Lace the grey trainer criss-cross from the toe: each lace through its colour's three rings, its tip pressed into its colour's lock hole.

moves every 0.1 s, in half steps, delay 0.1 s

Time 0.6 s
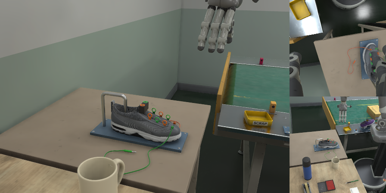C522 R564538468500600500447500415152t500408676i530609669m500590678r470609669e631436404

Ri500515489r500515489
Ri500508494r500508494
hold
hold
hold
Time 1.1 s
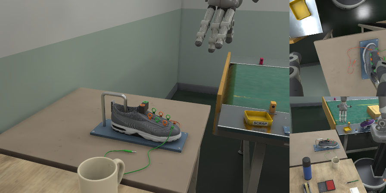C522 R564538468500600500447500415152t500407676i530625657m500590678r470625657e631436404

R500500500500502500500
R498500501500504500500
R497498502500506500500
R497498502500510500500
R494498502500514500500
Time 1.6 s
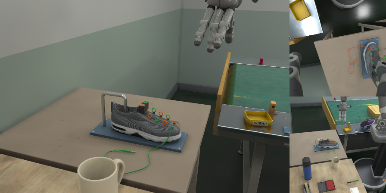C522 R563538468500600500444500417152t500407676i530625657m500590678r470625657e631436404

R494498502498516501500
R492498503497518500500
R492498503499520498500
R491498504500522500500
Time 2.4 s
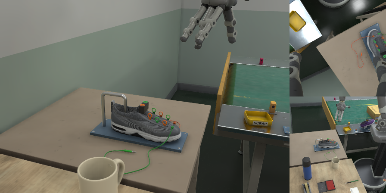C522 R559537470500600498419499441152t500407676i530625657m500590678r470625657e627438407

R486496505499534498500
R485496506499538498500
R485498506499540498500
R482496505499540498500e481506504
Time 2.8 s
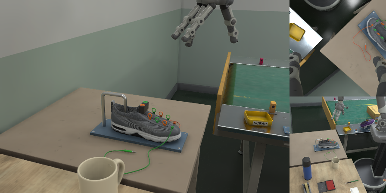C522 R556536471501600497406500466152t500407676i530625657m500590678r470625657e624439409

R482496505499542498500e480506502
R480496507499544498500
R480496507499546498500
R479496505499548498500
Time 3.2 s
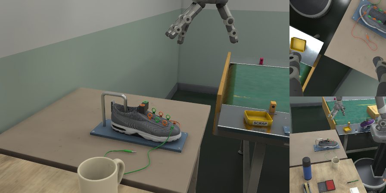C522 R552535472501600495400501499152t500407676i530625657m500590678r470625657e620441410

R478498503500548497500
R478496503499550496500
R478496503499550496500
R476496504500552497500
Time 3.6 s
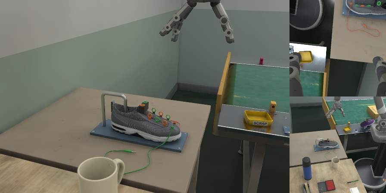C522 R547534473502600494407504536152t500407676i530625657m500590678r470625657e615443412

R476496504502552496500
R477496502501552494500
R474496501502552496500
R474496501502552496500
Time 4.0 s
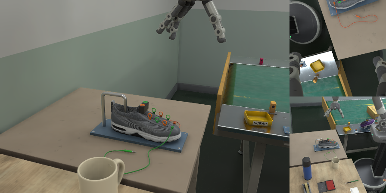C522 R541534474503600494429507570152t500407676i530625657m500590678r470625657e610445412

R476496500502552496500
R473496499502552496500
R473496497502552496500
R473496497504552495500
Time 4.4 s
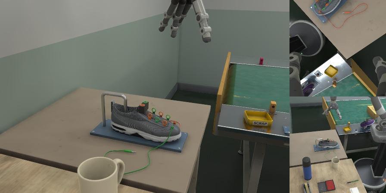C522 R536533473504600494463507593152t500407676i530625657m500590678r470625657e605448412

R474494494504552495500
R473494497505550497500
R472496495505550497500
R474496494505548497500
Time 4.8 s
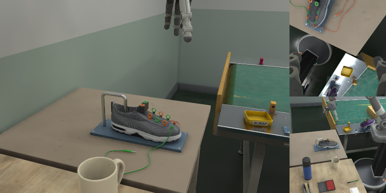C522 R531532473506600495497505600152t500407676i530625657m500590678r470625657e601450412

R474496491505546497500
R473496489505546497500
R474496491505546497500
R474494491504544499500
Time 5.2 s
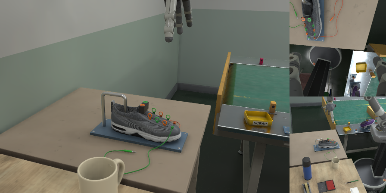C522 R524531471507600497538500593152t500407676i530625657m500590678r470625657e594454410

R476496490506540498500
R478494489506538498500
R478496489506538498500
R480496489503536498500
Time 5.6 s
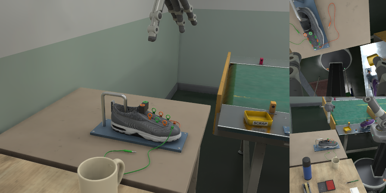C522 R519530469508600498562497579152t500407676i530625657m500590678r470625657e591456408

R480496489504534499500
R480496489504532499500
R482496488504528499500
R482496488504526499500
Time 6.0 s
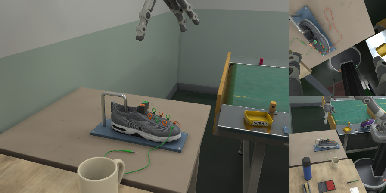C522 R514529466509600500582493557152t500407676i530625657m500590678r470625657e586458406

R485496489504526499500
R486498490504522499500
R487498492504520499500
R488498494503518500500
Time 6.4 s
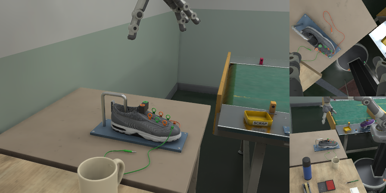C522 R511528464509600501591491540152t500407676i530625657m500590678r470625657e584460404

R490498492503514500500
R493498493502512499500
R494498495502510499500
R496500498503508500500
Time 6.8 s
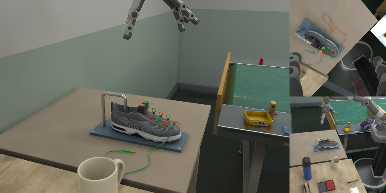C522 R509527462510599502595490529152t500407676i530625657m500590678r470625657e582461403

R498500497501506502500
hold
hold
R500498500t500501500m500499500
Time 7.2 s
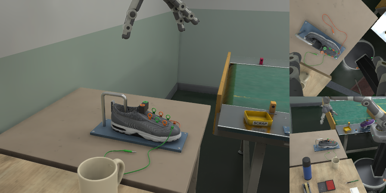C522 R508528462509600503596490526152t500407676i530625657m500590678r470625657e582461403

R499486498t500509500m500491500
R498474497t500512500m500488500
R499472496499500498500t500511500m500489500
R499474496t500509499m500490499
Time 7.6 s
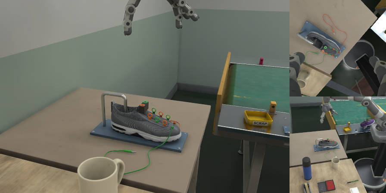C522 R508523461510600502596490526137t500418677i530625657m500578679r470625657e582461403

R499484498t500507499m500489499
R500494500t500507499m500489499
Rt500507500m500488500
Rt500507500m500487500
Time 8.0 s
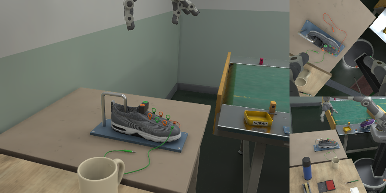C522 R508521461510599502596490526116t500426676i530625657m500565678r470625657e582462403

Rt500508500m500487500
Rt500508500m500487500
R500502500t500509500m500487498
R500508500t500509500m500488493e501508502
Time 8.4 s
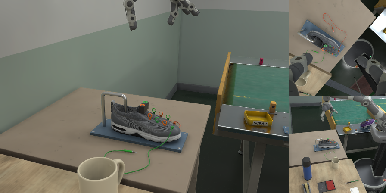C522 R508521461510599502596490526095t500433676i530625657m500552678r470625657e582462404

R500516500t500510500m500488487e501518502
R500526500t500510500m500488485e502526499
R500534500t500510500m500489489e502532499
R500542500t500510499m500489495e502538499
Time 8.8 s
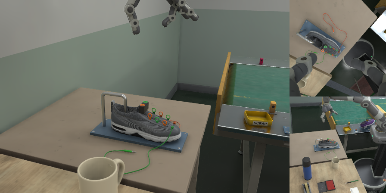C522 R508527461510599502596490526065t500445676i530625657m500533662r470625657e582467404

R501548502t500511492m500490498e500540497
R501546502t500512487m500489499e500538497
R500540500t500512484m500494499e502536499
R499534498t500512488m500495500e502536499
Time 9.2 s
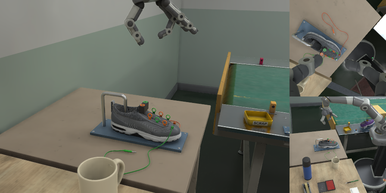C522 R508537461510599502596490526039t500460665i530625657m500522660r470625657e582475403

R500536500t500509493e502538499
R500536500t500507497e500540500
R500538500t500506500e500540500
R501538502t500505501e502538499
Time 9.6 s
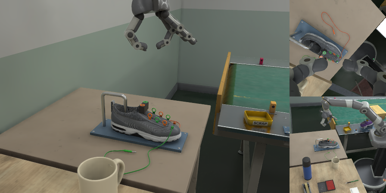C522 R508545461510599502596490526027t500470657i530625657m500520660r470625657e582484403

R500538500t500507501e502538499
R500536500e502538499
R500536500t500505500e500538500
R500536500t500500499i500499501m500498499r500499501e500538500
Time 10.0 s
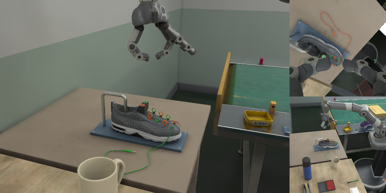C522 R508552461510599502596490526021t500475658i530625657m500520660r470625657e582490403

R500536500t500502498i500497503m500494497r500497503e502538499
R502540499t500504498i500493506m500491496r500493506e502538499
R502540499t500502501i500501499m500501501r500501499e502540499
R500540500t500501501e500542500
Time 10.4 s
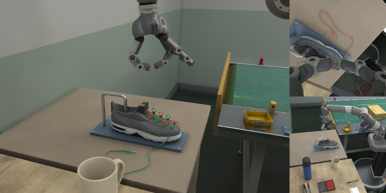C522 R508562461510599502596490526012t500479657i530620661m500514657r470620661e582501403

R500542500i500504496r500504496e500542500
R500542500m500503501e500542500
R500540500e500542500
R500540500e500540500
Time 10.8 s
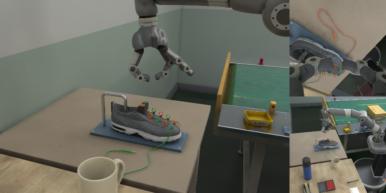C522 R508571461510599502596490526017t500478658i530624657m500519660r470624657e582510403

R500538500e500540500
R500538500e500540500
R501538502e500540500
R501540502e500540500
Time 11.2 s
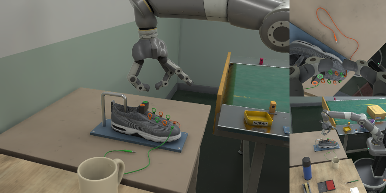C522 R508579461510599502596490526017t500478658i530624657m500519660r470624657e582517403

R500538500e501540502
R499532498e501540502
R500524500e501536502
R501516502e500524500
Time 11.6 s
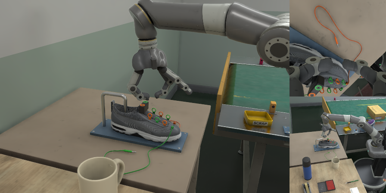C522 R508587461510599502596490526017t500478658i530624657m500519660r470624657e582528404

Re500510500
hold
hold
R500518500
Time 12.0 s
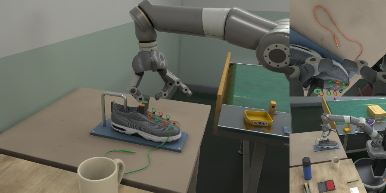C522 R508588461510599502596490526017t500478658i530624657m500519660r470624657e582529404

R500534500
R500542500
R502540499
R502538499503500500500
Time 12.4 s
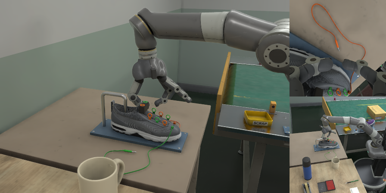C522 R508596461510599502596490526017t500478658i530624657m500519660r470624657e582529403

R500536500
R500522500
hold
hold
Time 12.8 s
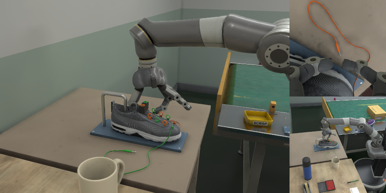C522 R508601461510599503596490526017t500478658i530624657m500519660r470624657e582528402

hold
hold
R500514510t500502499m500498499
R498526518t500507497i500496504m500490495r500496504
R497536524498498501500t500502500i500500501m500497499r500500501
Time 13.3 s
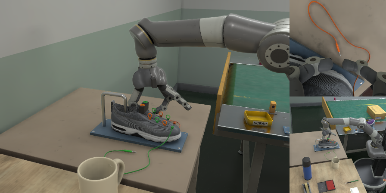C522 R508603462510599503596490526016t500479657i530624657m500518660r470624657e581530403

R498536521t500506497i500496504m500491495r500496504
R498532514t500500502i500501498m500502503r500502498
R499524508t500502499i500500499m500496499r500500499
R501514504t500499502i500503497m500504504r500503497
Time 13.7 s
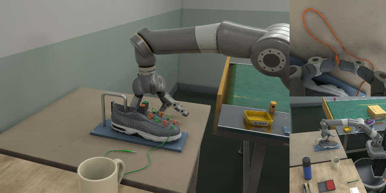C522 R507610466510600502596490527006t500483657i530621660m500512658r470622659e579532405

R501510502i500505496m500503502r500504496
R499506498i500505496r500505496
R499504498i500505496
hold
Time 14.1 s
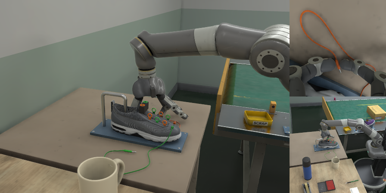C522 R507611466509600503596490527008t500484657i530624658m500515660r470623659e579532405

Ri500501499
Rt500498502
R502500499
R502498499
R502502499t500498502
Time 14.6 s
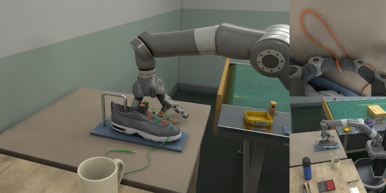C522 R507611466509600503596491527009t500483657i530625657m500515660r470625657e579532405

R500504497
Rt500498501
R500504500
hold
R500504500t500497502
Rt500502501m500496500
Rt500504501m500495500
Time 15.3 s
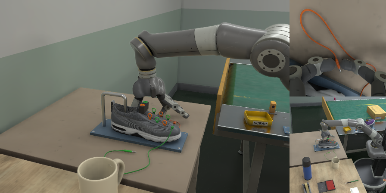C522 R507611466509600503596491527008t500483657i530625657m500515660r470625657e579532405

Rm500495500
Rt500504501m500495500
Rt500503501m500495500
Rt500500501
